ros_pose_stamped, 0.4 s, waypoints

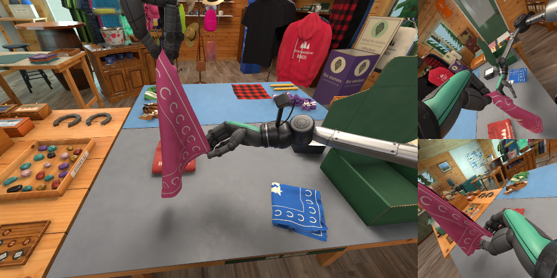R 476 -45 219, -32 85 -42, 94 35 0, 19, tips 15 28 124, 21 64 125, 4 61 125, -13 61 122, -28 62 109. L 469 30 439, 3 -18 -98, -17 97 -18, 0, tips 11 -40 124, 17 -48 125, 3 -48 126, -12 -47 122, -28 -49 109. Base. Head -6 31. Camera 141 -9 517, 78 -8 -62, -10 -100 1
right_pose: {position: {x: 0.4765, y: -0.0452, z: 0.2192}, orientation: {x: -0.483, y: -0.692, z: -0.305, w: 0.442}}
right_gripper: {position: 0.0191}
right_thumb: {thumb_x: 0.0149, thumb_y: 0.0282, thumb_z: 0.1243}
right_index: {index_x: 0.0210, index_y: 0.0638, index_z: 0.1252}
right_middle: {middle_x: 0.0036, middle_y: 0.0608, middle_z: 0.1254}
right_ring: {ring_x: -0.0127, ring_y: 0.0613, ring_z: 0.1216}
right_little: {little_x: -0.0278, little_y: 0.0624, little_z: 0.1092}
left_pose: {position: {x: 0.4692, y: 0.0298, z: 0.4389}, orientation: {x: -0.087, y: 0.992, z: -0.089, w: 0.006}}
left_gripper: {position: 0.0000}
left_thumb: {thumb_x: 0.0106, thumb_y: -0.0404, thumb_z: 0.1241}
left_index: {index_x: 0.0174, index_y: -0.0484, index_z: 0.1247}
left_middle: {middle_x: 0.0029, middle_y: -0.0476, middle_z: 0.1259}
left_ring: {ring_x: -0.0123, ring_y: -0.0469, ring_z: 0.1218}
left_little: {little_x: -0.0280, little_y: -0.0485, little_z: 0.1091}
base: {forward: 0.0000, left: 0.0000, turn_left: 0.000}
head: {pan: -0.100, tilt: 0.548}

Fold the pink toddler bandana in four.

right_gripper: {position: 0.0046}
right_thumb: {thumb_x: 0.0151, thumb_y: 0.0363, thumb_z: 0.1244}
right_index: {index_x: 0.0210, index_y: 0.0573, index_z: 0.1252}
right_middle: {middle_x: 0.0036, middle_y: 0.0517, middle_z: 0.1255}
right_ring: {ring_x: -0.0127, ring_y: 0.0532, ring_z: 0.1216}
right_little: {little_x: -0.0274, little_y: 0.0542, little_z: 0.1092}
left_pose: {position: {x: 0.4691, y: 0.0297, z: 0.4390}, orientation: {x: -0.087, y: 0.992, z: -0.089, w: 0.006}}
left_thumb: {thumb_x: 0.0173, thumb_y: -0.0613, thumb_z: 0.1154}
left_index: {index_x: 0.0191, index_y: -0.0359, index_z: 0.1199}
left_middle: {middle_x: 0.0042, middle_y: -0.0415, middle_z: 0.1228}
left_little: {little_x: -0.0279, little_y: -0.0485, little_z: 0.1091}
base: {forward: 0.0000, left: 0.0001, turn_left: 0.000}
head: {pan: -0.102, tilt: 0.550}
